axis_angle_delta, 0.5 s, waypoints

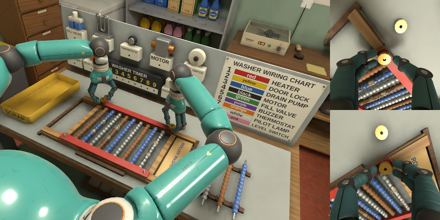R 588 -168 70, 0 0 -100, -48 -88 0, 31, tips 0 -25 145, 12 24 146, -12 24 147. L 590 157 71, 0 -1 -100, 78 -63 1, 32, tips 0 25 145, 12 -24 146, -12 -24 147. Base. Camera -75 -358 710, 73 25 -64, 41 -91 11

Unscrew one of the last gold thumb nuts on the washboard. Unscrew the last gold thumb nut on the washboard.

right position: 0.1 -0.1 0.0; rotation: -0.01 0.00 -1.00 68.8; gripper: 3.1; thumb: 0.0 0.1 0.0; index: 0.0 0.0 0.0; middle: 0.0 0.0 0.0
left position: -0.1 0.0 0.0; rotation: 0.01 -0.01 -1.00 68.7; gripper: 3.2; thumb: 0.0 0.0 0.0; index: 0.0 -0.1 0.0; middle: 0.0 0.0 0.0
